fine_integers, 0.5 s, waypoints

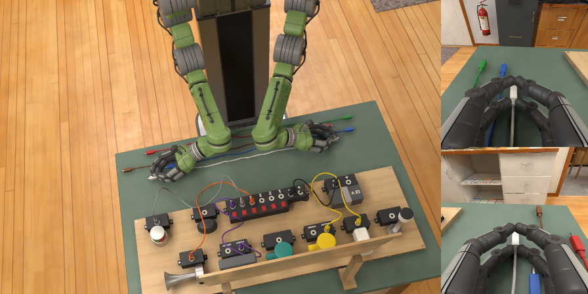R 434 -380 28, 10 -91 -41, -99 -10 0, 0, tips 18 -6 147, 18 7 147, -18 11 147, -18 -9 147. L 433 227 28, -1 91 -41, 100 2 0, 0, tips 18 6 148, 18 -7 148, -18 -12 148, -18 9 148. Base. Camera 1218 -197 1496, -49 3 -87, 19 98 -8
43364,-38003,2757,16051,-14503,10418,0,1843,-611,14723,1843,733,14740,-1842,1067,14729,-1842,-880,14746,43269,22704,2765,-14961,-15208,-9741,0,1842,639,14757,1842,-653,14821,-1842,-1153,14798,-1842,888,14767,0,0,0

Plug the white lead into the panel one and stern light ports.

43418,-37289,5185,16759,-14516,10280,27,1842,2817,12245,1842,-3877,10771,-1842,-3686,10982,-1842,3804,10802,43311,22115,5049,-15716,-15266,-9636,0,1842,-497,14135,1842,1028,13857,-1842,697,13910,-1842,-909,13880,6,-20,-2
